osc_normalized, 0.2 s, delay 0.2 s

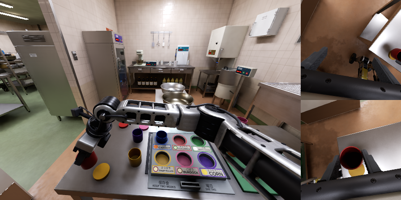R 377 208 105, -1 54 -84, 99 -10 -8, 53. L 307 428 219, 14 4 -99, 26 -96 -1, 110. Base. Camera 132 -6 430, 89 -6 -45, -7 -100 0

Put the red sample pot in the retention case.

[0.050, -0.189, 0.082, 0.018, -0.002, -0.001, 0.12, 0.000, 0.000, 0.000, 0.000, 0.000, 0.000, -1.00, 0.000, 0.000, 0.000]
